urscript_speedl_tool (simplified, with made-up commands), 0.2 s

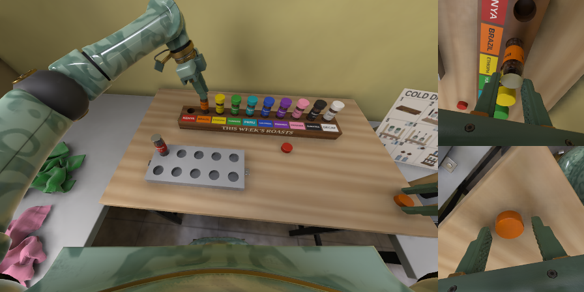R 538 427 103, -21 97 15, -58 0 -82, 54. L -53 320 443, 34 94 -2, 9 -1 100, 29. Base. Head 0 56. Camera 450, 0 83 56, 100 0 0

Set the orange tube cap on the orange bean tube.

right: speedl(in_tool([0.006, -0.002, 0.008, 0.00, 0.00, 0.00]), a=5)
right: rq_move(199)
left: speedl(in_tool([0.012, 0.000, 0.039, 0.00, 0.00, 0.00]), a=5)
left: rq_move(211)
set_base([0.000, 0.000, 0.00])
set_head([0.00, 0.00])
